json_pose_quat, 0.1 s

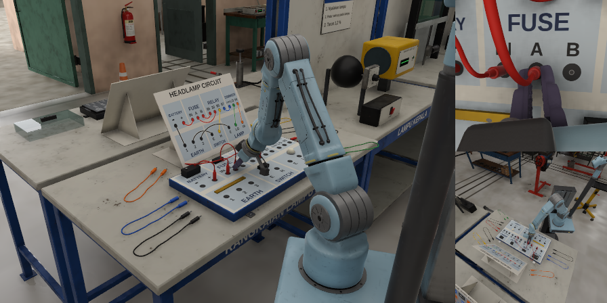R 408 -390 21, 55 -16 -82, -29 -96 -1, 10. Base. Camera 112 801 666, 24 -87 -43, -96 -27 0
{"arm": {"position": [0.408, -0.390, 0.021], "rotation": [0.040, 0.944, -0.139, 0.297], "gripper": 0.010}, "base": [0.000, 0.000, 0.000]}

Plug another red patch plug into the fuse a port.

{"arm": {"position": [0.408, -0.390, 0.020], "rotation": [0.038, 0.945, -0.141, 0.292], "gripper": 0.000}}
